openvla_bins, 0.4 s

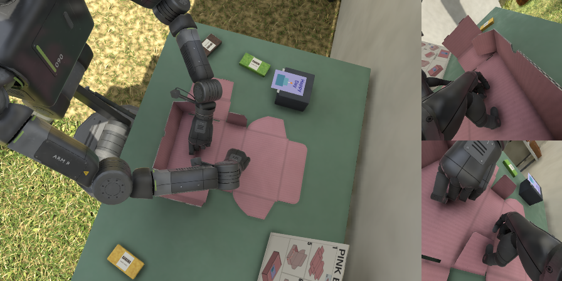R 67 97 1169, 0 47 88, 35 -82 44, 19, tips 17 22 106, 17 69 108, 6 44 74, -10 40 66, -21 39 60. L -52 5 1218, -3 33 94, 21 -92 33, 29, tips 15 -16 107, 16 -78 108, 6 -44 74, -10 -40 66, -21 -39 60. Base. Camera 1153, 3 -33 -94

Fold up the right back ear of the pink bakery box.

123 148 105 117 125 121 42 128 126 128 129 123 128 128 128 128 128 128 128 128 128 128 128 128 128 128 128 128 80 128 128 128 128 128 128 128 128 128 128 128 128 128 128 128 128 128 128
